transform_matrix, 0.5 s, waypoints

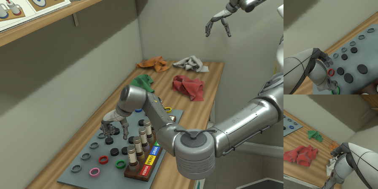R 471 -399 1102, 0 0 -100, 100 0 0, 104, tips 9 -10 133, 25 112 135, 7 113 135, -11 113 131. L 659 407 928, -1 -1 -100, -99 -14 1, 55, tips 13 -15 134, 26 -86 136, 7 -86 136, -11 -44 71. Base. Camera 64 1085 1602, 48 -73 -49, -86 -49 -12
right matrix: 0.000 1.000 -0.001 0.471 1.000 0.000 0.002 -0.399 0.002 -0.001 -1.000 1.102; gripper: 0.104; thumb: 0.009 -0.010 0.133; index: 0.025 0.112 0.135; middle: 0.007 0.113 0.135; ring: -0.011 0.113 0.131
left matrix: 0.141 -0.990 -0.007 0.659 -0.990 -0.141 -0.007 0.407 0.006 0.008 -1.000 0.928; gripper: 0.055; thumb: 0.013 -0.015 0.134; index: 0.026 -0.086 0.136; middle: 0.007 -0.086 0.136; ring: -0.011 -0.044 0.071
base: 0.000 0.000 0.000

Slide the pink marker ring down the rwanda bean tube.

right matrix: 0.000 1.000 -0.001 0.471 1.000 0.000 0.001 -0.398 0.001 -0.001 -1.000 1.102
left matrix: 0.144 -0.990 0.000 0.702 -0.990 -0.144 -0.003 0.539 0.003 0.000 -1.000 0.848; thumb: 0.013 -0.016 0.134; index: 0.026 -0.087 0.136; middle: 0.007 -0.087 0.136
